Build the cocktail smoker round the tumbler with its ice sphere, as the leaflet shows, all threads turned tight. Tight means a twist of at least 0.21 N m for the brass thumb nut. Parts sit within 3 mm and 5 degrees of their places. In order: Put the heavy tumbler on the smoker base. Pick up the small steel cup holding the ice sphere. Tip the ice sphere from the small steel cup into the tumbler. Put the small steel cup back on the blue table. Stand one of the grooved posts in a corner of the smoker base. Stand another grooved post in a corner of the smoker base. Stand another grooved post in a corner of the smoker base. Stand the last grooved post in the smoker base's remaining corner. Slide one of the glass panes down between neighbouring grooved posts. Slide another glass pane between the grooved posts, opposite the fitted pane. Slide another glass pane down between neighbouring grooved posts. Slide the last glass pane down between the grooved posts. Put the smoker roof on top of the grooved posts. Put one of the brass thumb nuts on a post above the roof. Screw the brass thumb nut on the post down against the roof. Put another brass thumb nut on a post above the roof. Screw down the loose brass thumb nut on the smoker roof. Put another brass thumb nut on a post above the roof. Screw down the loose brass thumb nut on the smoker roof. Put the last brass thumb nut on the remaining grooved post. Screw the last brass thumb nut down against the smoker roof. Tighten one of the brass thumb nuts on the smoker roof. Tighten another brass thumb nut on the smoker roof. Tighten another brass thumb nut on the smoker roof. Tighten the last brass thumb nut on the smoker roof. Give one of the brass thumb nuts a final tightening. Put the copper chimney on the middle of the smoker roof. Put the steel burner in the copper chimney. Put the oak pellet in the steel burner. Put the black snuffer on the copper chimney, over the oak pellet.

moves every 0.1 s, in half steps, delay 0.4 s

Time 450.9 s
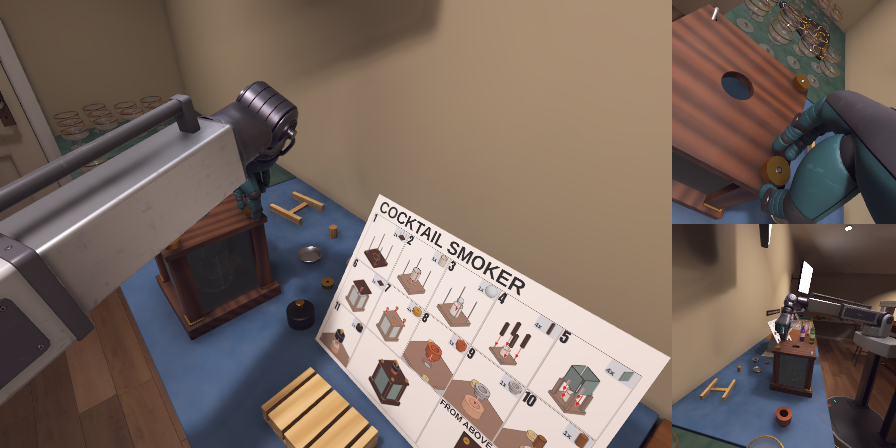C535 R460596403501600500440501580034t516523622i523572623m506572623r491531578l481532570e467547361

Rt499505500i500495500m500496500
Ri500495500
Rt500505500i500495500m500496500
Rt500499500i500496500m500496500
R500500500500508500500m500496500
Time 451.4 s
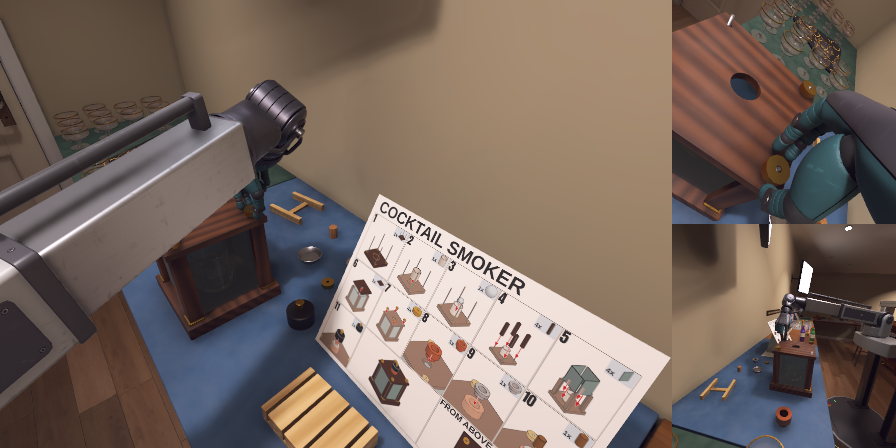C535 R460596403501600500438500578032t515524622i523571623m506571622r491531578l481532570e468548362

R502500501500542500500t501506498m500499499r500500499l501500500
R503500500500578500500t502514496i499495498m500497498r500499496l501499497
R501500498500594500500t502520494i499492498m500494498l502499496
R501498498502596501500m500494498r500499496
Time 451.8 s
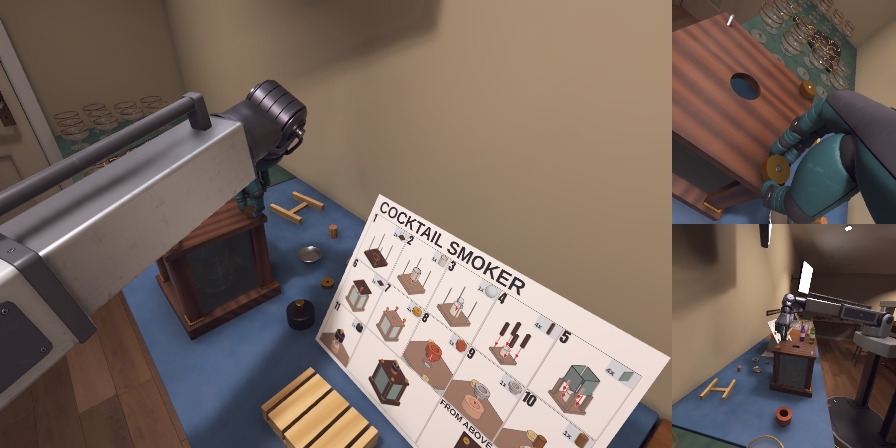C535 R460596403500600500439500579025t515526622i524565623m506566623r491531578l481532570e467548361

R502498501503598500500i499491498r500499496l502500496
R502498501501598498500t504516495m499493498r500499496l502500496
R503498500501598498500r500499496
R503498500501598498500r500499496l501499496
